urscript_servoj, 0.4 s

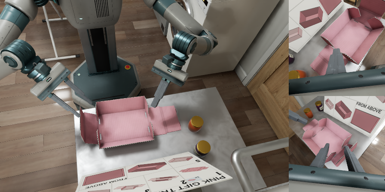R joints 63 38 -41 118 -108 84 35, 637 -100 155, 43 55 -71, 57 -78 -26, 50. L joints 58 41 -37 115 -109 88 9, 652 171 108, 41 -46 -79, -73 -68 1, 0. Torso joints 545. Base. Camera 1028 -6 804, -51 18 -84, 24 97 6
servoj([1.1035, 0.6586, -0.7194, 2.0640, -1.8898, 1.4643, 0.6187]) # right
rq_move(155) # right
servoj([1.0071, 0.7188, -0.6474, 2.0012, -1.9006, 1.5417, 0.1649]) # left
rq_move(255) # left
set_torso([0.545])
set_base([0.000, 0.000, 0.0000])

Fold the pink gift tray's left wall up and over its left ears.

servoj([1.1195, 0.5803, -0.7729, 1.9233, -1.7722, 1.4190, 0.2008]) # right
servoj([0.9562, 0.8232, -0.6159, 2.0779, -2.0529, 1.5891, 0.4550]) # left
set_base([0.000, 0.000, -0.0003])
